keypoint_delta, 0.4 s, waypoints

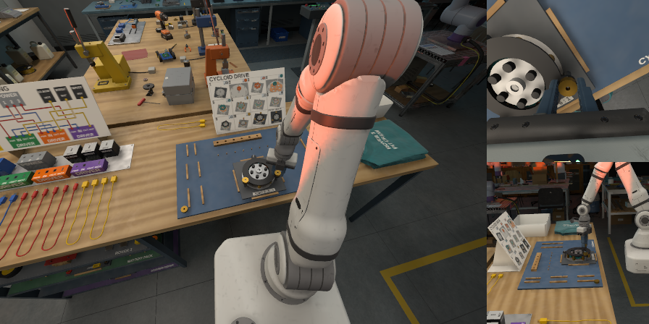R 148 634 439, 0 100 1, 96 0 -27, 27. Base. Head -6 52. Camera 708, 0 79 62, 100 0 0

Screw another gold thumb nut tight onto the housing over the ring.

R499500499538501506462500494 B500500500
